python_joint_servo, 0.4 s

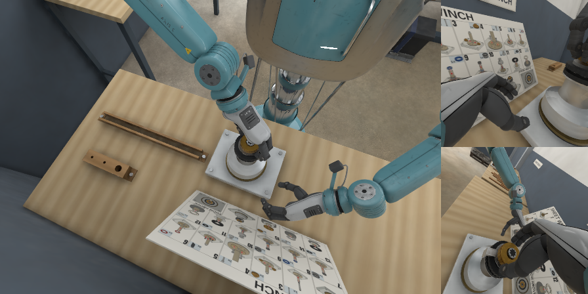R joints 106 30 -127 111 68 -23 34, 423 -49 202, -1 0 -100, 48 88 0, 56, tips 15 11 125, 21 82 125, 4 82 125. L joints 46 30 -66 68 108 -32 -10, 500 58 82, -26 -66 -71, -92 39 -3, 54, tips 15 -12 124, 21 -81 125, 5 -81 126. Torso joints 438. Base. Camera 643 -20 725, -32 -17 -93, -39 92 -4
right.servo_j([1.857, 0.517, -2.222, 1.934, 1.191, -0.409, 0.588])
right.gripper.move(0.056)
right.move_thumb(0.015, 0.011, 0.125)
right.move_index(0.021, 0.082, 0.125)
right.move_middle(0.004, 0.082, 0.125)
left.servo_j([0.794, 0.522, -1.160, 1.183, 1.888, -0.551, -0.177])
left.gripper.move(0.054)
left.move_thumb(0.015, -0.012, 0.124)
left.move_index(0.021, -0.081, 0.125)
left.move_middle(0.005, -0.081, 0.126)
torso.move(0.438)
base.move(0.000, 0.000, 0.000)

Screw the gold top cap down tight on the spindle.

right.servo_j([1.764, 0.546, -2.102, 1.793, 1.855, -0.481, -0.381])
right.move_thumb(0.015, 0.012, 0.125)
right.move_index(0.021, 0.083, 0.125)
left.servo_j([0.797, 0.523, -1.161, 1.186, 1.887, -0.551, -0.174])
left.gripper.move(0.055)
left.move_thumb(0.016, -0.012, 0.124)
left.move_index(0.021, -0.082, 0.125)
torso.move(0.437)
